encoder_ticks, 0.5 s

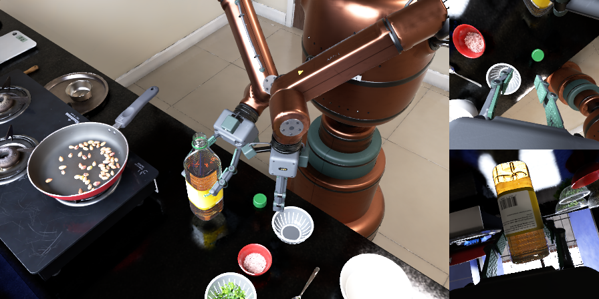R joints 123 32 -122 98 -142 55 -57, 760 -38 128, 90 4 -43, -4 100 0, 79. L joints 129 38 -129 91 136 -55 168, 650 121 92, 0 0 -100, -87 -50 0, 58. Torso joints 340. Camera 1183 440 924, -49 -46 -74, -66 75 -3
3452,2416,661,3163,435,2672,1405,79,3514,2481,585,3079,3595,1423,3957,58,340

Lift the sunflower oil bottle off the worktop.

3470,2427,664,3174,445,2672,1398,74,3516,2482,584,3083,3594,1424,3959,58,340
